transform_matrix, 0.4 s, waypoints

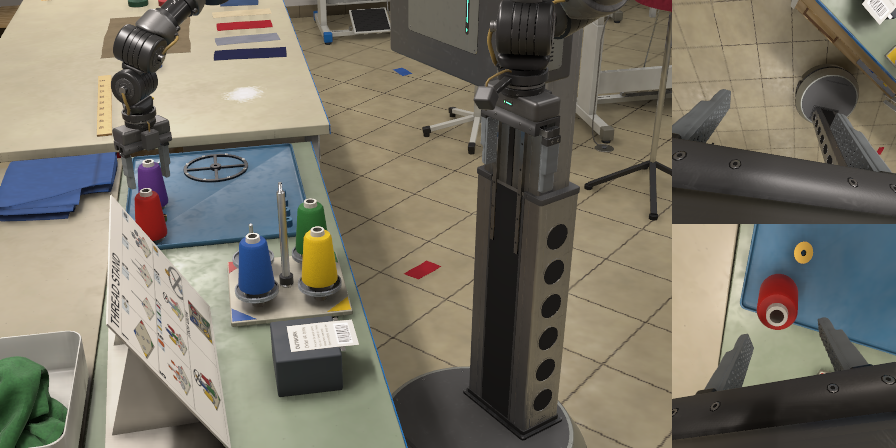R 633 -355 158, -1 1 -100, -99 -14 1, 72. L 367 478 412, 0 0 -100, 0 -100 0, 110. Base. Camera 1231 1393 984, -46 -76 -47, -85 53 -3
right matrix: 0.137 -0.991 -0.008 0.633 -0.991 -0.137 0.006 -0.355 -0.007 0.007 -1.000 0.158; gripper: 0.072
left matrix: 1.000 0.000 0.000 0.367 0.000 -1.000 0.000 0.478 0.000 0.000 -1.000 0.412; gripper: 0.110
base: 0.000 0.000 0.000

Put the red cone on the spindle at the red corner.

right matrix: 0.126 -0.992 -0.001 0.641 -0.992 -0.126 -0.002 -0.365 0.002 0.001 -1.000 0.156
left matrix: 1.000 0.000 0.000 0.366 0.000 -1.000 0.000 0.478 0.000 0.000 -1.000 0.412
base: 0.000 0.000 0.001
